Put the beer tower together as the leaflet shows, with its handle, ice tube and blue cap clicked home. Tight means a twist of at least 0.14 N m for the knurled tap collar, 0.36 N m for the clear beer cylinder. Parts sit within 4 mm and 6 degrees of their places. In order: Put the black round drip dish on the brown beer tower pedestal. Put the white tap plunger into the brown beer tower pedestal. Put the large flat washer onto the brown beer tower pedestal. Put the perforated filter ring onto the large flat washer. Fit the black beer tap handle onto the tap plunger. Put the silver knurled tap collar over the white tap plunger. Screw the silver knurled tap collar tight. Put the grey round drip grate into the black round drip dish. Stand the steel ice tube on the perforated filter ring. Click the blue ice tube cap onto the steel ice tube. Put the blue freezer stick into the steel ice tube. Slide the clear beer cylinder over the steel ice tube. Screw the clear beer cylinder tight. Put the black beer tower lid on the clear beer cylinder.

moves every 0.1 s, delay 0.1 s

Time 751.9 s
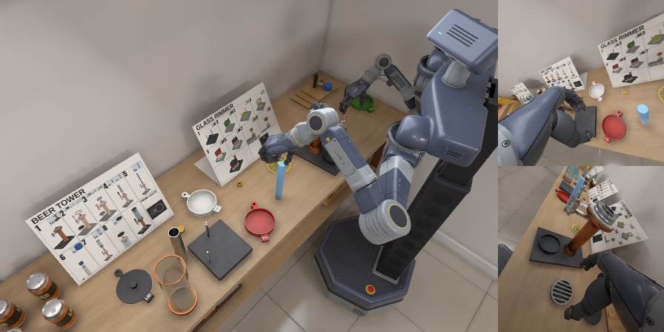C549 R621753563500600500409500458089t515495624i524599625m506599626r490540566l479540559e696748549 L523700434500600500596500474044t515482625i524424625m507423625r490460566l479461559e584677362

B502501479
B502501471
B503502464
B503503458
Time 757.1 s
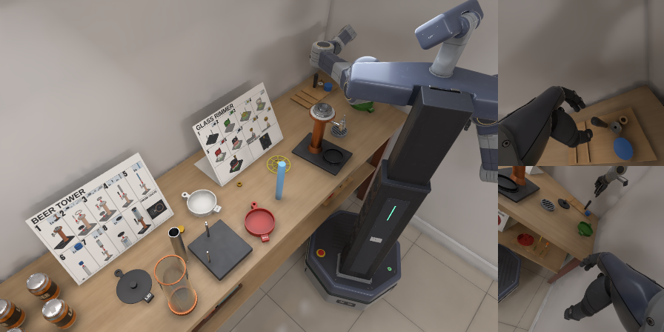C549 R731753539500600500435500576089t515495624i524599625m506599626r490540566l479540559e738748462 L596755656500600500586500449044t515482625i524424625m507423625r490460566l479461559e577692575

L499508500
L499502499
hold
hold
hold
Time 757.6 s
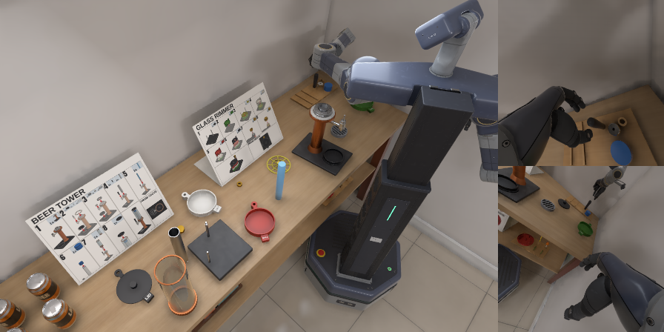C549 R731753539500600500435500576089t515495624i524599625m506599626r490540566l479540559e738748462 L595759657500600500587500451044t515482625i524424625m507423625r490460566l479461559e579694576

L498506498
L496513498
L494518498500499500500
L494519498
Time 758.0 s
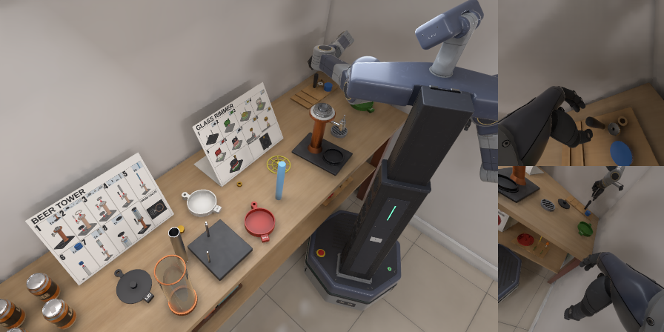C549 R731753539500600500435500576089t515495624i524599625m506599626r490540566l479540559e738748462 L594763657500600500587500451044t515482625i524424625m507423625r490460566l479461559e579696576

L497520499
L499517499
L501514498
L500511499500500500500
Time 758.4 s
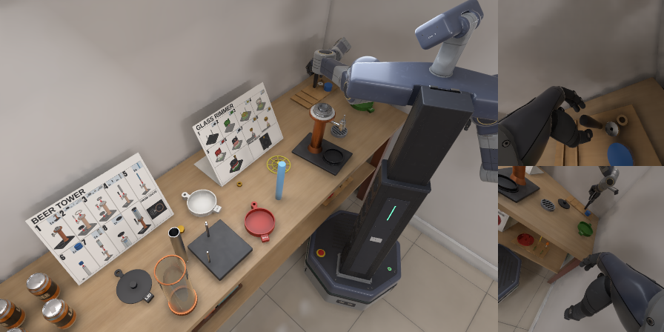C549 R731753539500600500435500576089t515495624i524599625m506599626r490540566l479540559e738748462 L593771657500600500587500451044t515482625i524424625m507423625r490460566l479461559e580701575

L500506499
hold
hold
hold
hold
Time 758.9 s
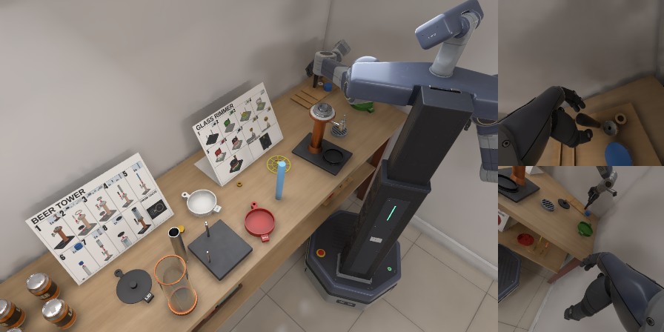C549 R731753539500600500435500576089t515495624i524599625m506599626r490540566l479540559e738748462 L593774657500600500587500451044t515482625i524424625m507423625r490460566l479461559e582702575

hold
Lt500495499i500504500m500504500
Lt500494499i500505500m500505500
Lt500494500
Li500504500m500505500
Lt500497500i500504500m500505500
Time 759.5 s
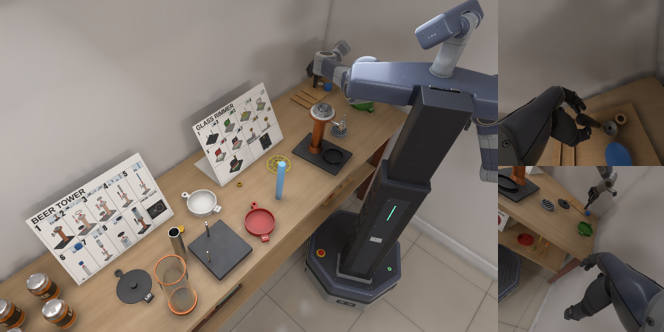C549 R731753539500600500435500576089t515495624i524599625m506599626r490540566l479540559e738748462 L593773657500600500587500451033t515477624i524429625m507428625r490460566l479461559e582702575

Lt500496500i500504500
Lt500496500i500504500m500505500
Lt500496500i500504500m500505500
Lt500496500i500504500
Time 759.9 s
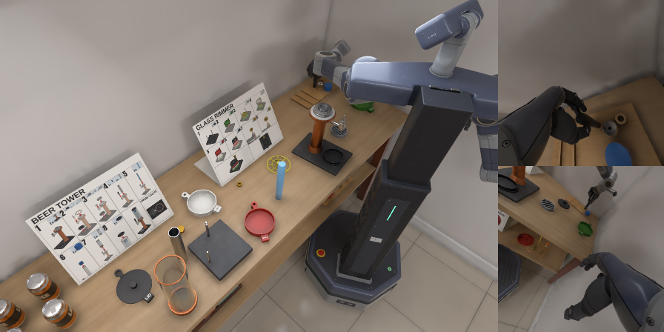C549 R731753539500600500435500576089t515495624i524599625m506599626r490540566l479540559e738748462 L593773657500600500587500451024t515473624i524434625m506434625r490460566l479461559e582702575

Lt500496500i500504500m500505500
Lt499500500i500504500m500502500
Li500505500m499500500
Lt500497499i499500500m500501499
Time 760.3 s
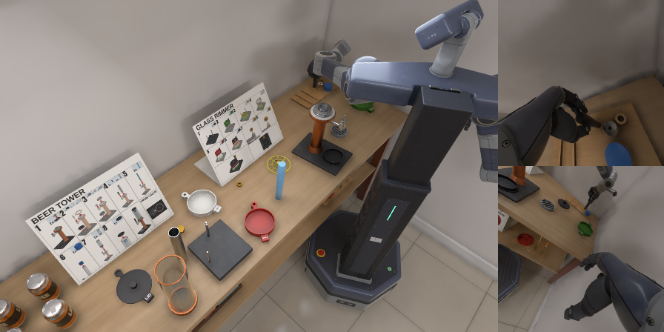C549 R731753539500600500435500576089t515495624i524599625m506599626r490540566l479540559e738748462 L593773657500600500587500451019t515472625i524438625m507437626r490460566l479461559e582702575

Lt502483495i499504498m500507497r500500498l500500499
Lt503473491i498509496m500512495r500500497l500500497
Lt503474491i498512496m499512495l501500497
Lm499513495r500500497
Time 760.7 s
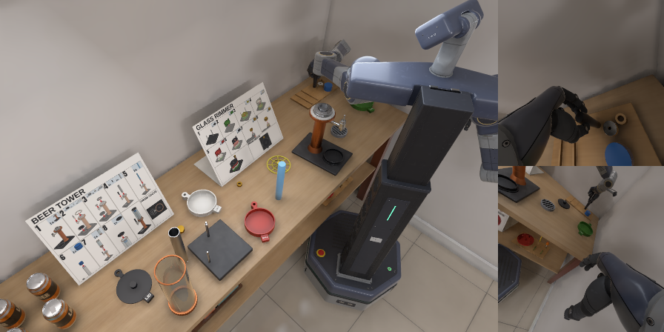C549 R731753539500600500435500576089t515495624i524599625m506599626r490540566l479540559e738748462 L593774657500600500587500451016t516469624i524438625m507438625r490460564l479461558e582702575

Lr500500497l501499498
Ll500500498
Lr500500497l500500498
Lr500500497l500500498
L500498499
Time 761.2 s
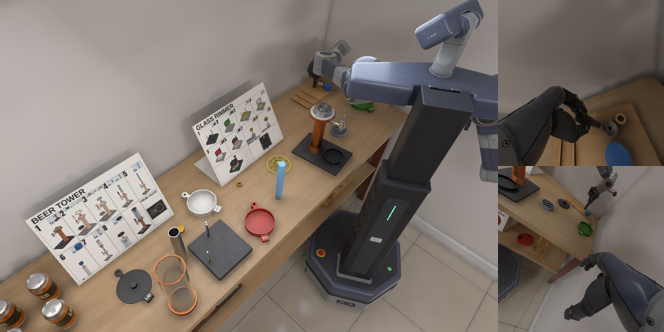C549 R731753539500600500435500576089t515495624i524599625m506599626r490540566l479540559e738748462 L593774657500600500587500451016t516469624i523438625m506438625r490460561l479461555e582702575

L500490499t502474490i498513495m499513494r500499497l500499498
L500481499l500499498e496489501
L500474498e494484502
L501469498500502500500r499499499l500499499
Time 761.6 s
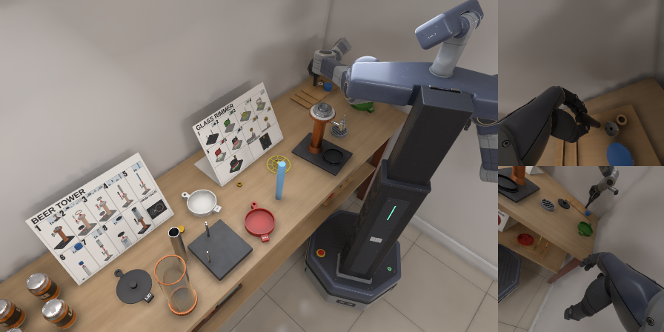C549 R731753539500600500435500576089t515495624i524599625m506599626r490540566l479540559e738748462 L593770657500600500587500451015t516469624i523438625m505439625r491459557l479460552e580700575

L504464496500504500500l500499499
L507459493500506500500
L508455488500508500500r500498499
L507453483499510499500t502470487i498515494m500514493e479476493
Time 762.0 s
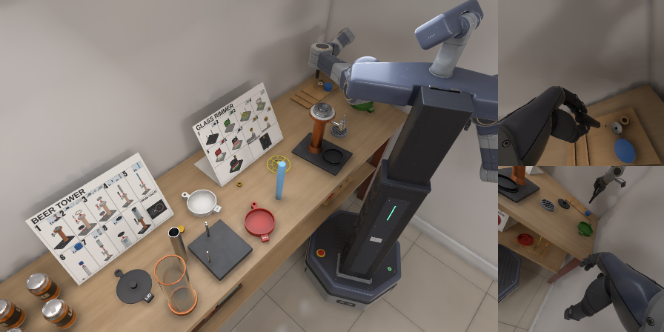C549 R731753539500600500435500576089t515495624i524599625m506599626r490540566l479540559e739748462 L595754656500600500584500446015t516469624i523438625m505439625r490458556l478458551e575693575

L504455477499512499500t503467485i498516494m500516492e473474489
L501458471500514500500e470477484
L497464466500516500500e466481478
Re501499500 L493468463499517500500
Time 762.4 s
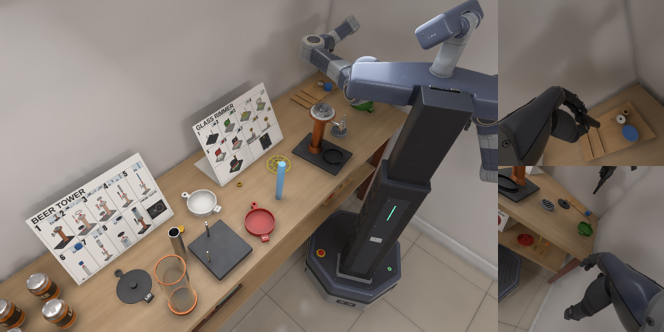C549 R731753539500600500435500576089t515495624i524599625m506599626r490540566l479540559e739748462 L597735646500600500573500432015t515468624i523438625m505439625r490457556l478458551e563682569

L489473461499517500500
L488475461500517499500
L487478461499518499500
L487477463499518500500
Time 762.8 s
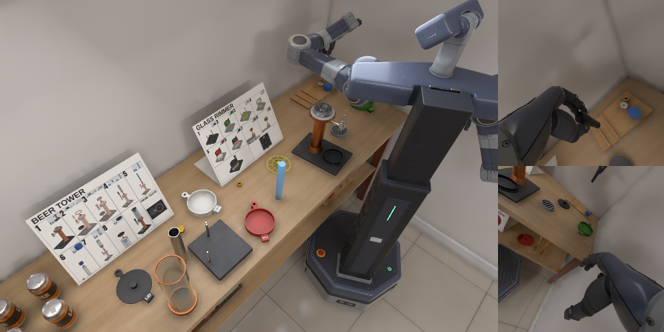C549 R731753539500600500435500576089t515495624i524599625m506599626r490540566l479540559e739748462 L593722630500600501554501416015t516468624i523438625m505439625r490457556l478458551e547676555

L487475464500518500500
L488474465500518499500e477497459
L489475466499518499500e481499461
L489477467499517500500e485502464
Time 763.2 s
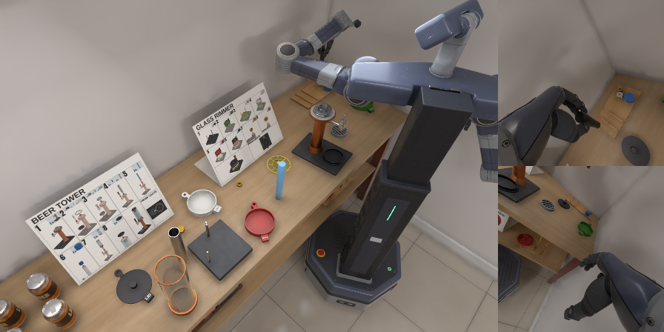C549 R731753539500600500435500576089t515495624i524599625m506599626r490540566l479540559e739748462 L587712614500600501529501404015t516468624i523438625m505439625r490457556l478458551e535674538

L490480470500515500500e488504467
L491483473500513499500t502468486i498517493e491505470
L494487479499509499500
L496490485499505500500
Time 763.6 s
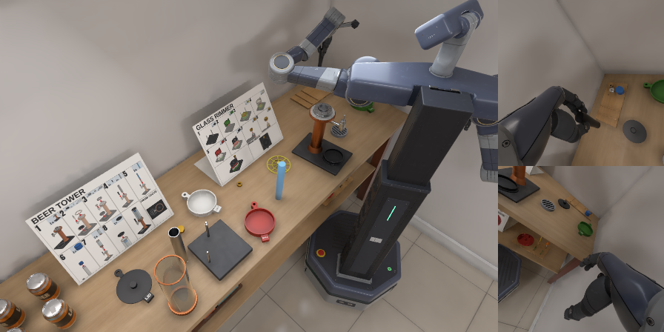C549 R731753539500600500435500576089t515495624i524599625m506599626r490540566l479540559e739748462 L583703601500600501506501400015t515468624i523438625m505439625r490457556l478458551e529676522

L498494492500503500500
hold
hold
hold
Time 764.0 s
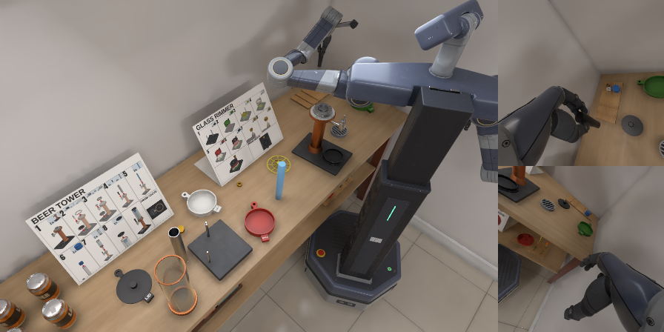C549 R731753539500600500435500576089t515495624i524599625m506599626r490540566l479540559e739748462 L581700597500600500500500400014t515468624i524439625m505439625r490457556l478458551e528677519

B500500504
B500500511
B501499518
B502499525
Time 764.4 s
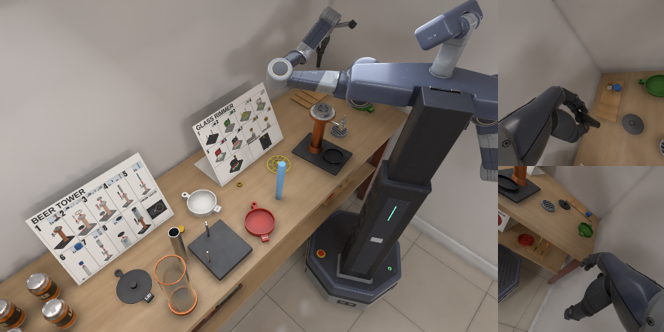C549 R730753541500600500433500574089t515495624i524599625m506599626r490540566l479540559e739748464 L579700595500600500503500400014t515468624i524439625m505439625r490457556l478458551e528677517

B502499533
B502499540
B502499547
B502499553
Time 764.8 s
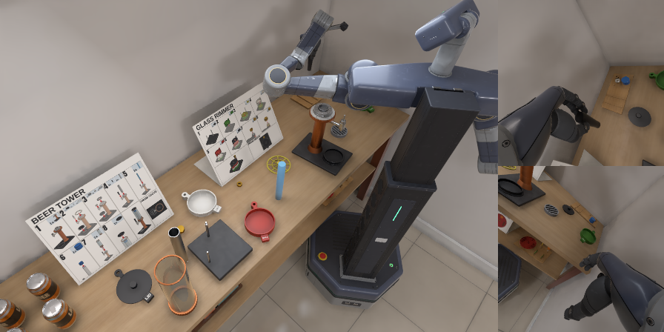C549 R723753550500600500426500567089t515495624i524599625m506599626r490540566l479540559e740748473 L567701588500600500513500401014t515468624i524439625m505439625r490457556l478458551e525677506

B503498558
B503498563
B503498568
B503498572
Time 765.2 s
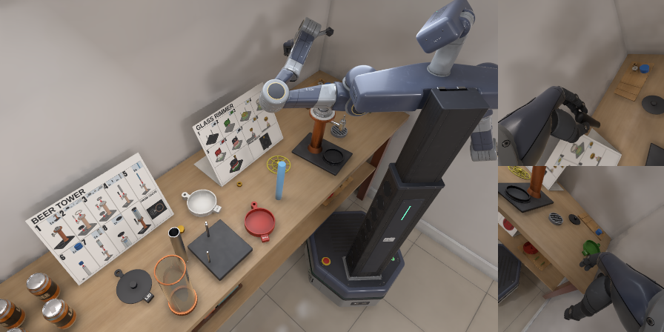C549 R708753564500600500414500552089t515495624i524599625m506599626r490540566l479540559e740748490 L548700572500600500532500405014t515468624i524439625m505439625r490457556l478458551e522677485

B504498575
B504498578
B504498580
B504498582
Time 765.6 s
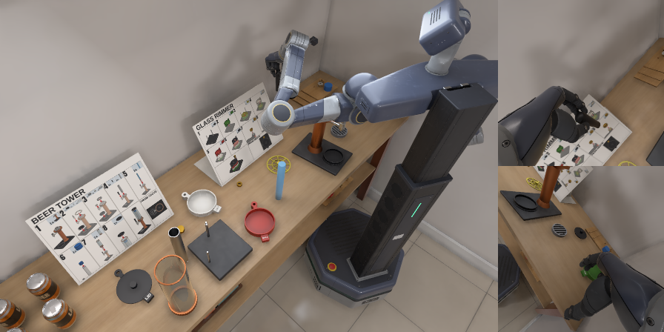C549 R687753577500600500405500530089t515495624i524599625m506599626r490540566l479540559e734748512 L528701548500600500553500415014t515468624i524439625m505439625r490457556l478458551e523677457

B504498582
B504498582
B504498581
B504498580
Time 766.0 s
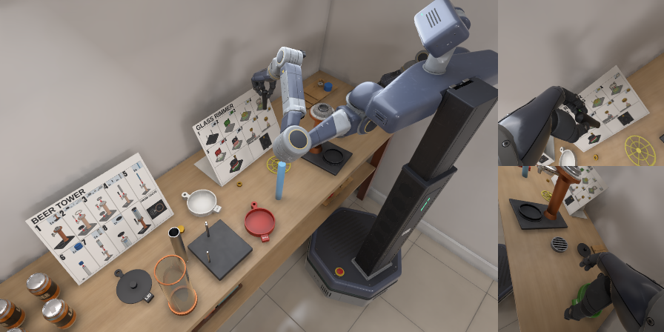C549 R660753585500600500400500505089t515495624i524599625m506599626r490540566l479540559e723748534 L515701517500600500572500431014t515468624i524439625m505439625r490457556l478458551e532677428

B503498578
B503498575
B504498571
B504498567
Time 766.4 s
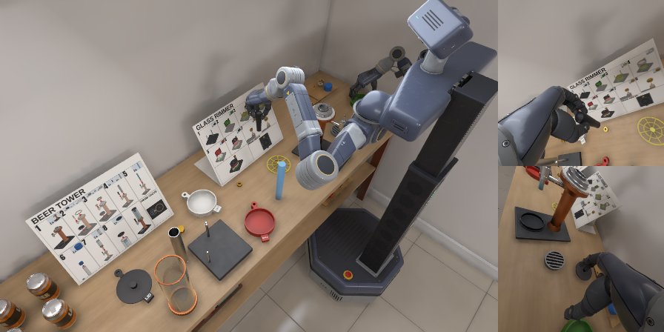C549 R635753586500600500402500482089t515495624i524599625m506599626r490540566l479540559e707748552 L509701485500600500587500450014t515468624i524439625m505439625r490457556l478458551e548677403

B503498563
B502498558
B502499552
B502499545
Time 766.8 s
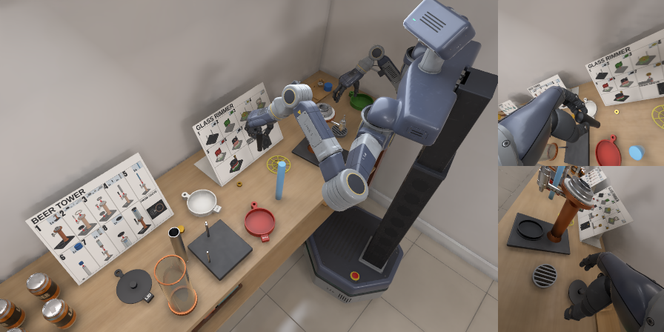C549 R615753583500600500407500464089t515495624i524599625m506599626r490540566l479540559e692748563 L510701461500600500594500467014t515468624i524439625m505439625r490457556l478458551e565677386

B502499539
B502499532
B501499525
B501499517
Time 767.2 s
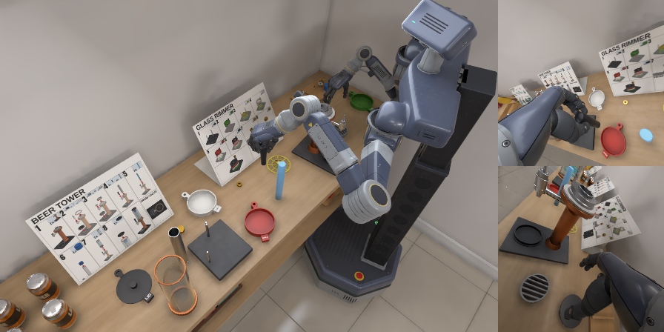C549 R603753579500600500412500453089t515495624i524599625m506599626r490540566l479540559e681748569 L513701446500600500598500478014t515468624i524439625m505439625r490457556l478458551e576677377

B501500510
hold
hold
hold
